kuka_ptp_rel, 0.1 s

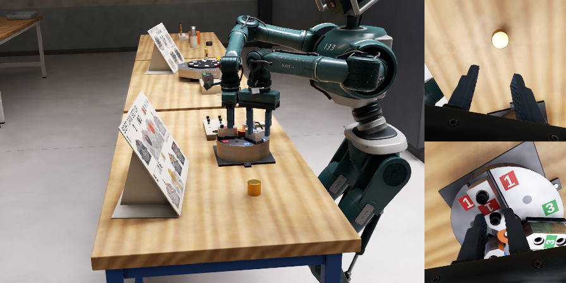R joints 105 15 -111 94 -76 72 89, 443 -22 123, 0 0 -100, -26 -97 0, 24. L joints 115 67 -108 115 100 -91 106, 400 308 197, 1 1 -100, 87 -50 0, 42. Torso joints 370. Base. Camera 671 1836 692, -8 -94 -32, -100 9 -2

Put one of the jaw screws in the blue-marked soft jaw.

R: PTP_REL {A1 0.81, A2 0.79, A3 0.45, A4 0.53, A5 0.56, A6 0.72, A7 -0.35}
